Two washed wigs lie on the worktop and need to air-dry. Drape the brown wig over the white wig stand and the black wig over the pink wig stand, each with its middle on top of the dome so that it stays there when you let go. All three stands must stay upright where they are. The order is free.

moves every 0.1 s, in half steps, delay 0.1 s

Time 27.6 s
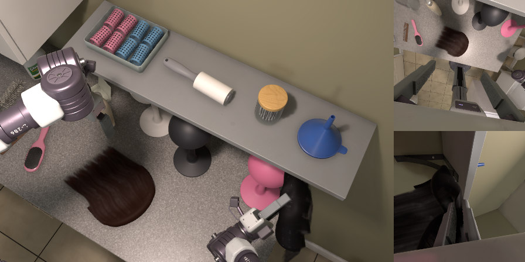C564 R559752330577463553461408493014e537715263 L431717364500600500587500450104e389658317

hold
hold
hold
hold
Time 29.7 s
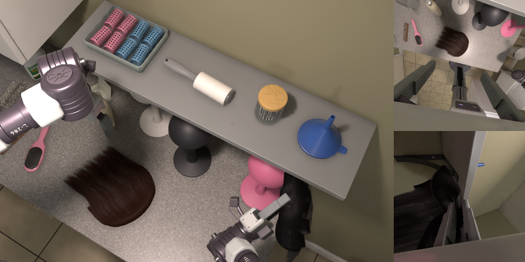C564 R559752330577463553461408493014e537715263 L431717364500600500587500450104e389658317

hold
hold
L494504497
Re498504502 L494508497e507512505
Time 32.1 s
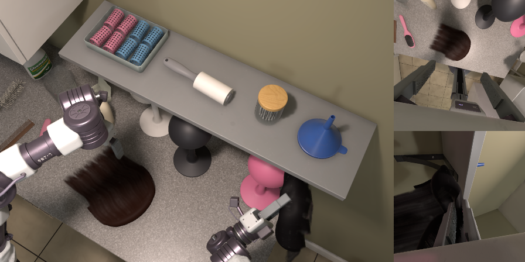C564 R559752330577463553461408493014e537732244 L431750364500600500587500450104e389690318

hold
hold
hold
hold
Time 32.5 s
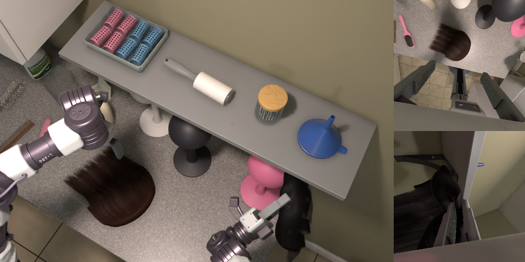C564 R559752330577463553461408493014e537733244 L431751364500600500587500450104e389691318

hold
hold
hold
hold
hold
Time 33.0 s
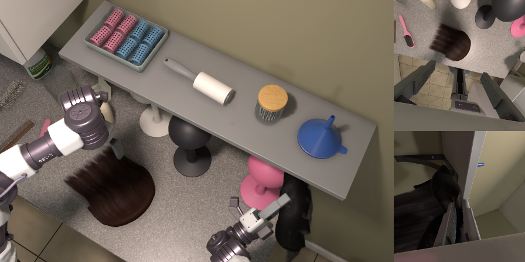C564 R559752330577463553461408493014e537733244 L431751364500600500587500450104e389691318

hold
L517522495505506493497e466510533
L540544492512510486500e434514556
L558558491517514480496e427524567
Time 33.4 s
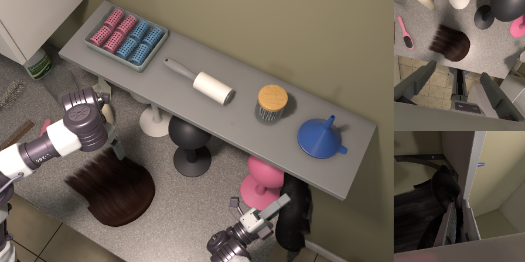C564 R559752330577463553461408493014e537733244 L433753363502600502586499448101e387692319

L571564489520516475500e445532568
L585572485521520471500e461542569
L594576482523522467500
L596578483523522467495
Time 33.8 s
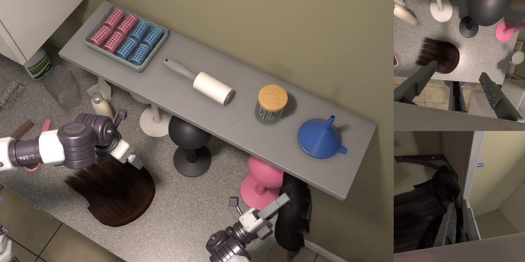C564 R558752331577463553461408493014e537733244 L447766362517598513579494439098e375697331

L594576482523522467500
L592576482523522469496
L588574481523522469500e532546539
L588574479523522469497e543548537
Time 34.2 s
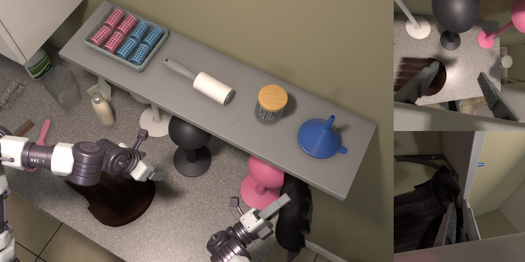C564 R559752330577463553461408493014e537733244 L463779359536590523570490429089e375705341

L588574479523522469500e549554536
L588574479523522469497e559564538
L588576479523522469500e563572538
R496496499 L588574479523520469497e565582539
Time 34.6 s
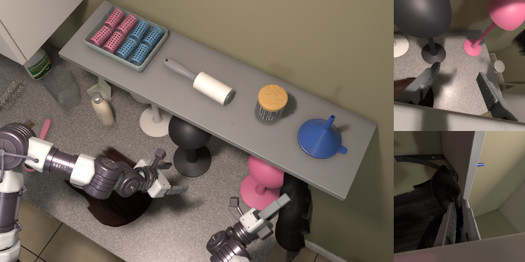C564 R559752330577463553461408493014e537733244 L480793356556578529557490418083e384714347

L588576479523522469500e565596539
L586574479523522469497e561608536
L587572477525522470500e556618533
L586570479525520470497e552628528
